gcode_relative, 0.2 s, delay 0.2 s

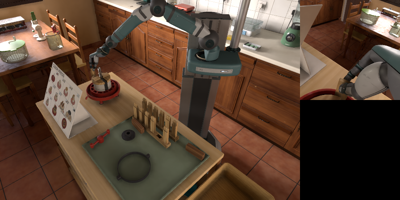R 120 -732 1015, 39 -20 -90, -48 -88 -1, 0, tips 16 37 125, 16 57 126, 6 45 66. Base. Camera 1242 -128 1715, -76 -15 -63, -17 98 -2

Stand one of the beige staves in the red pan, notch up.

G91 G1 X0.8 Y0.5 Z-4.8 A-0.1 B-0.1 C-0.1 S0.5
